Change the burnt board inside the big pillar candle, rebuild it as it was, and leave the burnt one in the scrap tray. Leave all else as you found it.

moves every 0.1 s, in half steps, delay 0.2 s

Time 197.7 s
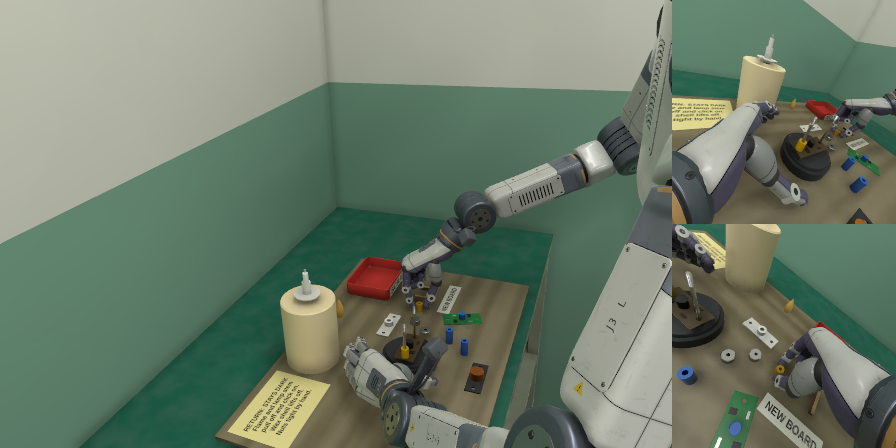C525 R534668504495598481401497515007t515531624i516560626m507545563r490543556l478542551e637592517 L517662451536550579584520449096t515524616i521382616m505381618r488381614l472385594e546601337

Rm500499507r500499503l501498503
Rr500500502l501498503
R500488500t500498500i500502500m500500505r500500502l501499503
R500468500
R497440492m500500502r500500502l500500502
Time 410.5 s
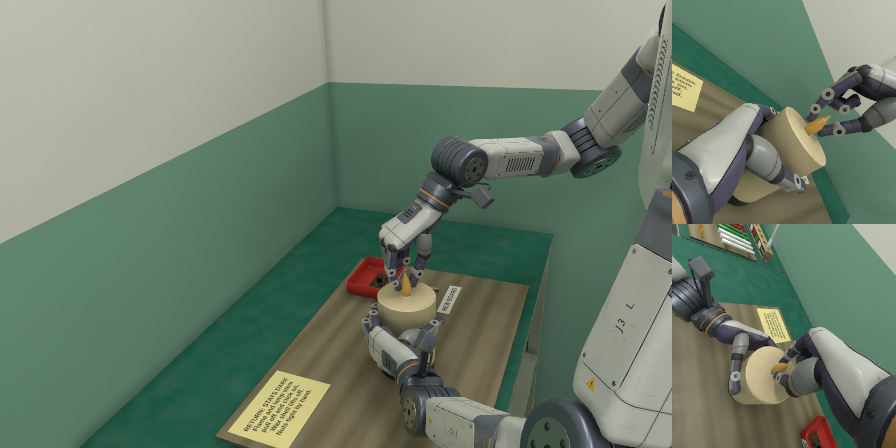C525 R523629462499600498406498465002t516536623i516561625m506545562r490543556l478541551e615592516 L523645461541501591591501459096t514511623i521398625m504401626r487401622l472400605e552605344

hold
Ll499497498
R500502500
hold
Rt504534483i507466482 Lr501509501l500495497
R500498500t503527489i505473488r499501499l500501500
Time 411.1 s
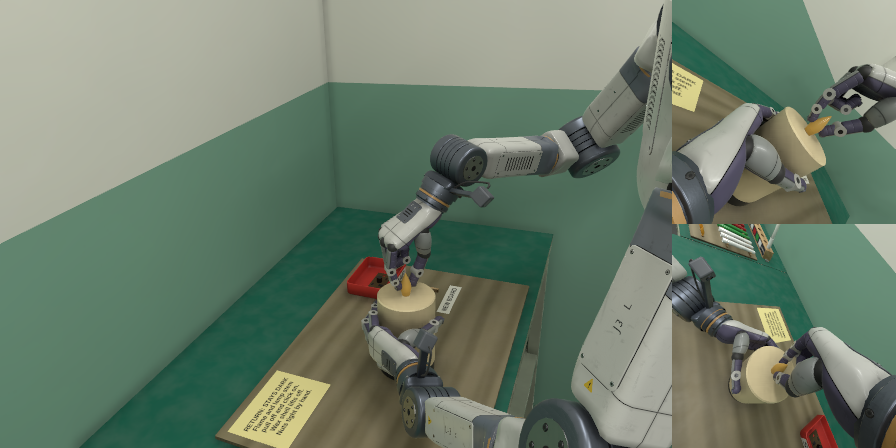C525 R523629462499600498406498465002t516535623i516561625m506545562r490543556l478541551e615592516 L523645461541501591591501459096t515511623i521398625m504401627r487401622l471399604e552605344

R500496500t502520493i504480493
R500494500t501516494i503484494
R500492500t500514495i501486495
Rt500512496i500488496
Rt501510497i501489497
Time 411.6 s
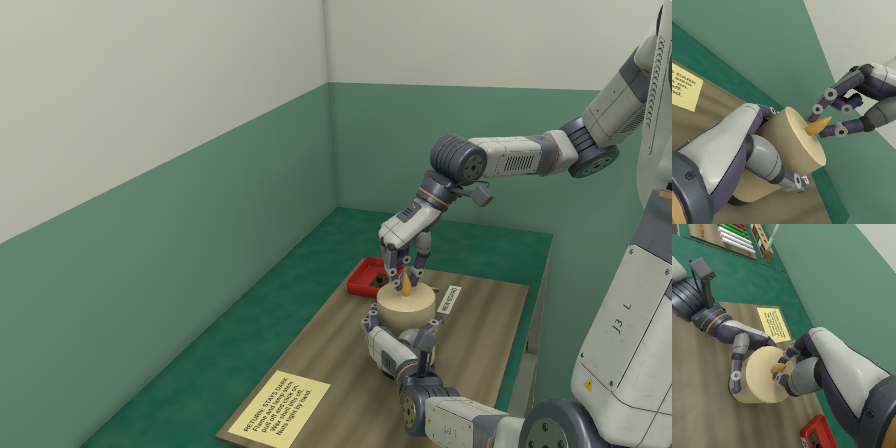C525 R523628462500600498406499465003t516535624i517561625m506545562r489544556l478542551e615592516 L523645462541501591591500459096t515511623i521398625m504401627r487401622l472395601e552605344

Rt502510497i502490497r500499500
Rt501509497i501491497
hold
Rt501508498i501492498
hold
Ri501493498m500500501l501499501
Rt501506498i501494498 Lt499479503i500506501m500510500r500507501
Rt500502499i500498499m500500501l500501500 L499502498t500493502i500502501m500503501r500502501
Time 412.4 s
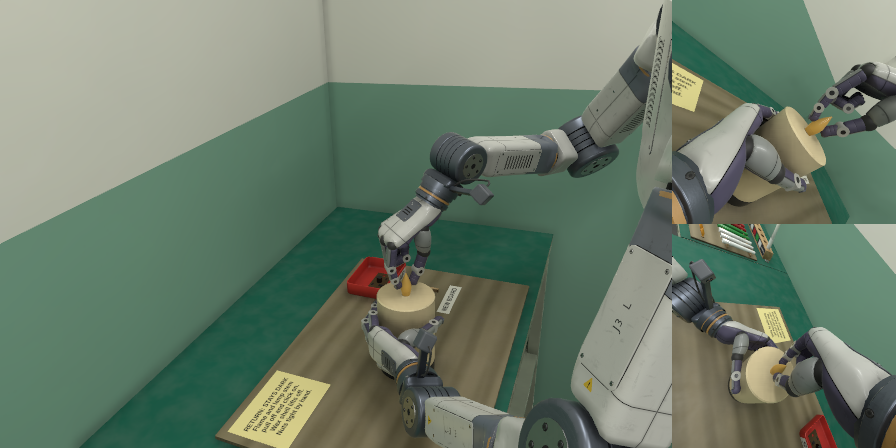C525 R523628462499600498406499465004t515534624i516561626m506545562r490543556l478542551e614591516 L523645461541501591591500459096t515511623i521398625m504401627r487400622l472395601e552605344

R500498500t500499500i500501500m500500499l500501500 L498502497t500501500i500499500m500499500r500499500l500499499
Rt500497500i500504500m500500499 Lt500503499i500497500m500497500r500497500l500497498
R500496500t500495500i500505500 Lt500503499i500497499m500495499r500495500l500494496
R501480502t500483500i500516500m500500504r500500503l500500502 Lt500510495i500486492m500482491r500483492l500489491
R501460502t500473500i500525500m500500507r500499504l500498503 Lt500520488i499481485m500474484r500477486l498486488
R502432503m500501507r500498507l501497506 Lt498521483i500476479m500480487
